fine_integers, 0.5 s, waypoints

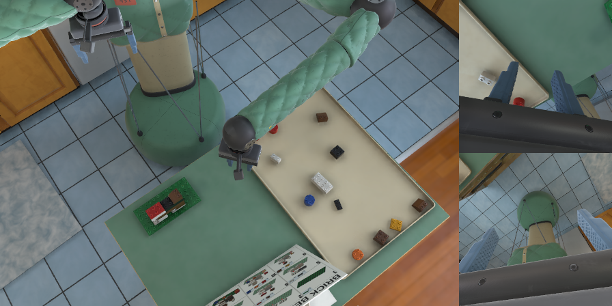R 489 -81 450, 0 0 -100, 0 -100 0, 110. L 715 189 112, 0 0 -100, -48 -88 0, 47. Camera 1204 79 1335, -40 7 -91, 22 97 -3
48946,-8143,44951,31414,-8,76,11000,71541,18924,11240,-30418,7823,2,4666

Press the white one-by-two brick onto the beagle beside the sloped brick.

48946,-8069,44969,31401,-8,77,11000,68445,31365,5383,-28398,13433,10,4666
